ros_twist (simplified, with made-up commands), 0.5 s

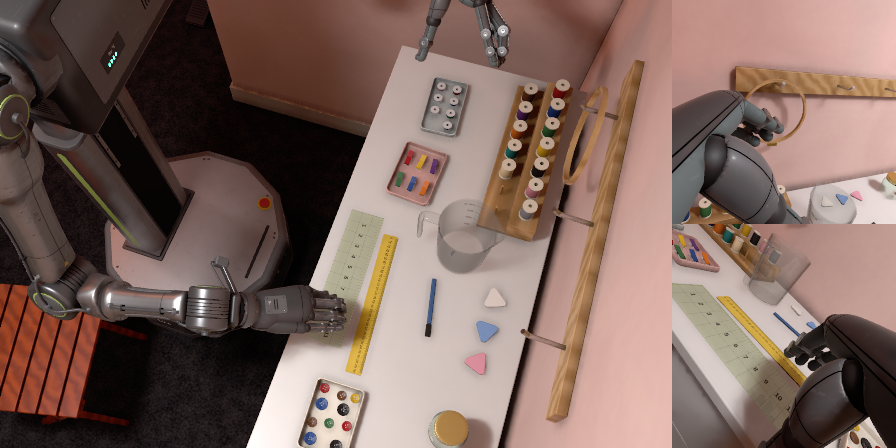R 552 -282 893, 20 13 -97, 86 44 24, 114, tips 18 -13 147, 25 124 148, 5 125 149, -15 125 145, -33 123 122. L 701 168 1216, 19 -73 -66, -96 0 -28, 114, tips 18 13 147, 25 -124 148, 5 -124 149, -15 -125 145, -33 -123 122. Camera 793 -599 2208, -17 36 -92, 94 34 -5

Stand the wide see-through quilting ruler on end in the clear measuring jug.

right_twist: {linear: {x: -0.001, y: 0.004, z: -0.005}, angular: {x: -0.01, y: 0.00, z: 0.02}}
right_gripper: {position: 0.114}
right_thumb: {thumb_x: 0.000, thumb_y: 0.000, thumb_z: 0.000}
right_index: {index_x: 0.000, index_y: 0.000, index_z: 0.000}
right_middle: {middle_x: 0.000, middle_y: 0.000, middle_z: 0.000}
right_ring: {ring_x: 0.000, ring_y: 0.000, ring_z: 0.000}
right_little: {little_x: 0.000, little_y: 0.000, little_z: 0.000}
left_twist: {linear: {x: 0.000, y: 0.000, z: 0.000}, angular: {x: 0.00, y: 0.00, z: 0.00}}
left_gripper: {position: 0.114}
left_thumb: {thumb_x: 0.000, thumb_y: 0.000, thumb_z: 0.000}
left_index: {index_x: 0.000, index_y: 0.000, index_z: 0.000}
left_middle: {middle_x: 0.000, middle_y: 0.000, middle_z: 0.000}
left_ring: {ring_x: 0.000, ring_y: 0.000, ring_z: 0.000}
left_little: {little_x: 0.000, little_y: 0.000, little_z: 0.000}
